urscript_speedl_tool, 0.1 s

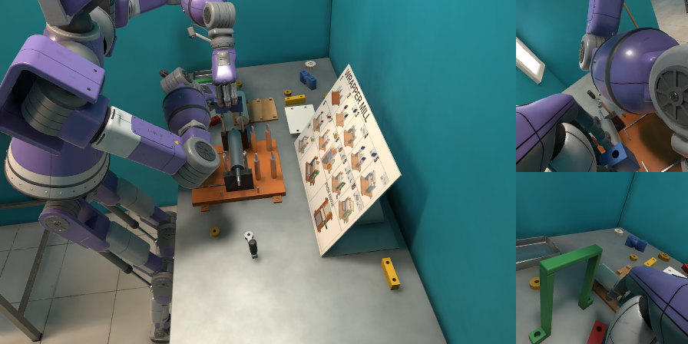R -227 811 1093, -19 95 25, 81 1 59, 72, tips 15 -12 123, 16 106 124, 6 44 74, -10 40 66. L -142 679 952, 0 100 -1, -9 1 100, 14, tips 16 -28 125, 26 -56 126, 5 -58 126, -12 -59 121. Base. Camera 878, -5 71 70, 100 7 0

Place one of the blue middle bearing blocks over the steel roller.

speedl(in_tool([0.000, 0.000, 0.000, 0.00, 0.00, 0.00]), a=5) # right
rq_move(63) # right
set_thumb([0.000, 0.000, 0.000]) # right
set_index([0.000, 0.000, 0.000]) # right
set_middle([0.000, 0.000, 0.000]) # right
set_ring([0.000, 0.000, 0.000]) # right
speedl(in_tool([-0.007, -0.006, 0.007, 0.00, -0.09, -0.08]), a=5) # left
rq_move(254) # left
set_thumb([0.000, 0.000, 0.000]) # left
set_index([0.000, 0.000, 0.000]) # left
set_middle([0.000, 0.000, 0.000]) # left
set_ring([0.000, 0.000, 0.000]) # left
set_base([0.000, 0.000, 0.00])
